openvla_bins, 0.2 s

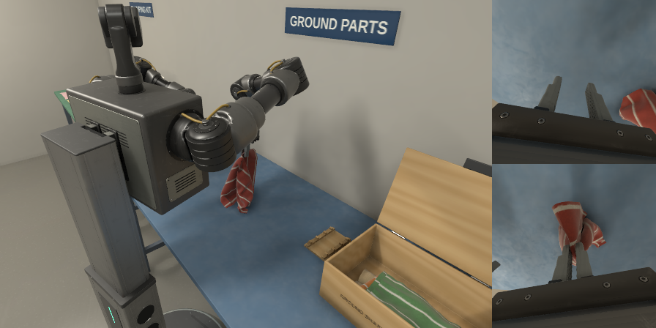R -6 -46 1268, -3 85 53, 79 35 -51, 9. L -264 -32 1423, 1 87 49, 96 12 -24, 41. Base. Camera 803, -1 -87 -49

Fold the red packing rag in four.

130 139 126 130 126 131 15 141 131 125 128 120 124 94 128 128 128
